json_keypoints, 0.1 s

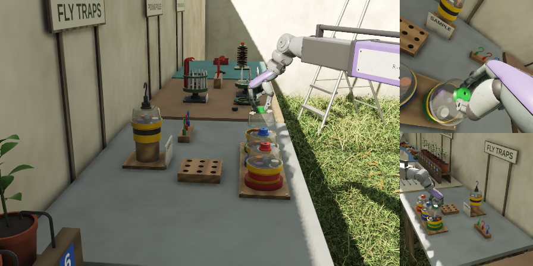R 461 -582 170, -13 4 -99, 93 -34 -14, 19, tips 17 30 121, 24 65 123, 7 65 122, -8 29 64, -17 31 56. Base. Camera 624 820 521, 3 -95 -30, -100 -4 0
{"arm": {"points": [476.8, -586.7, 288.6, 443.0, -574.9, 172.4, 479.7, -588.3, 167.1], "thumb": [17.0, 30.2, 121.5], "index": [23.5, 64.8, 122.6], "middle": [6.9, 64.6, 122.5], "ring": [-8.1, 28.7, 64.0], "little": [-17.0, 30.8, 56.1]}, "base": [0.0, 0.0, 0.000]}

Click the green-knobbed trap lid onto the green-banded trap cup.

{"arm": {"points": [477.1, -586.8, 288.7, 450.5, -577.3, 171.5, 473.0, -585.6, 168.2], "thumb": [17.5, 44.2, 116.4], "index": [22.6, 56.5, 120.5], "middle": [5.9, 55.6, 119.5], "ring": [-8.6, 29.0, 62.8], "little": [-16.4, 30.7, 56.7]}}
